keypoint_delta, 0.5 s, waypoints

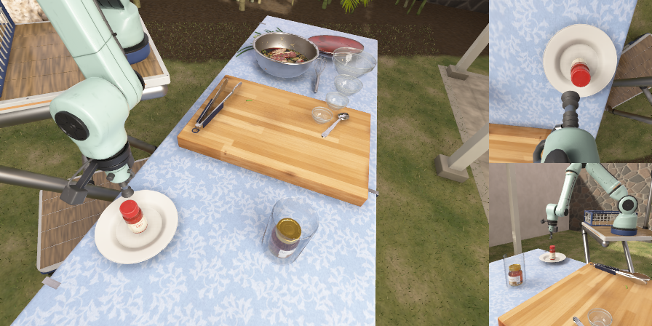R -208 455 280, 3 99 -10, -100 3 3, 40. Camera 626, 6 77 64, 100 -8 0

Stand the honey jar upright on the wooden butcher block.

R661461504536478457538497453
